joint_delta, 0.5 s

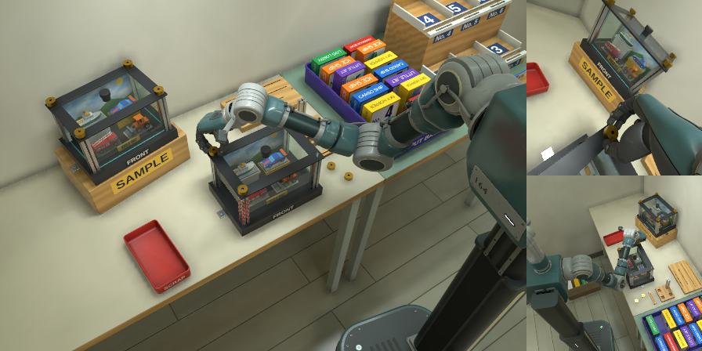R joints 7 25 29 97 6 -79 21, 466 -520 185, 1 1 -100, 67 -74 0, 22, tips 15 28 124, 24 65 125, 7 66 125, -10 40 66, -22 39 60. Torso joints 849. Base. Camera 639 327 1130, -22 -59 -78, -94 34 0

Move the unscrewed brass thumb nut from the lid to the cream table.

R450588513461779560223481t502517495i499490498m499491498r500500496l501501497 B500500500
